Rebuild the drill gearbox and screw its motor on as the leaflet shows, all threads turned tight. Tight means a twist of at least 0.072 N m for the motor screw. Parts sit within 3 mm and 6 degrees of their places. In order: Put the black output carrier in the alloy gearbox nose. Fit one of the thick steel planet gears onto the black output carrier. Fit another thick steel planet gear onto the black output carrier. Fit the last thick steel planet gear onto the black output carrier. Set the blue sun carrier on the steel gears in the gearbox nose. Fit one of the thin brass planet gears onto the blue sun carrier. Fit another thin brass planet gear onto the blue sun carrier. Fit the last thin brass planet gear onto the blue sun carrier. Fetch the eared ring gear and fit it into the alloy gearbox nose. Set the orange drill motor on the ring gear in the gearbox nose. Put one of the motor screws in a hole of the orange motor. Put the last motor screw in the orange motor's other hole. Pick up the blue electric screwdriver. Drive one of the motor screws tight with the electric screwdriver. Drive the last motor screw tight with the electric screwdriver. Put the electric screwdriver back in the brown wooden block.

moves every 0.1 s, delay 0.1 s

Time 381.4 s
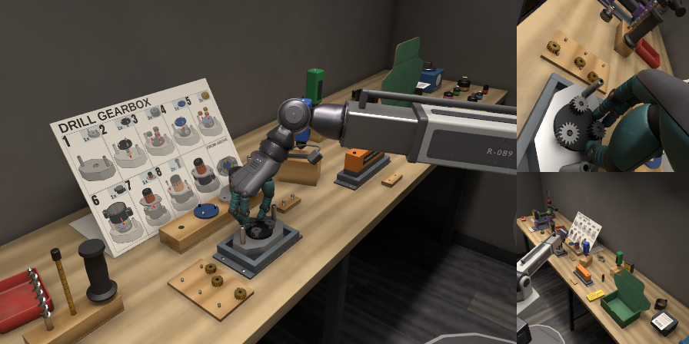C529 R495629435497600501419498441027t515526622i524568623m506568623r492529573l482531565e541581451

R500484501t500502501r500501503l500501504
R500481501t500503500r500501503
R500482501l500501502
R500485501
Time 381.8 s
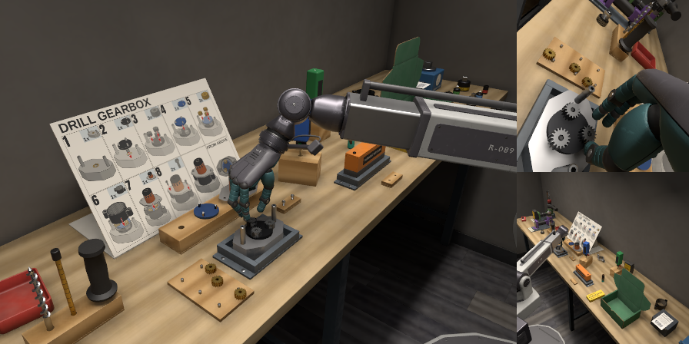C529 R495623435497600501419498441027t515526622i524568623m506568623r492531577l482532569e541576451

R499490501
hold
hold
hold
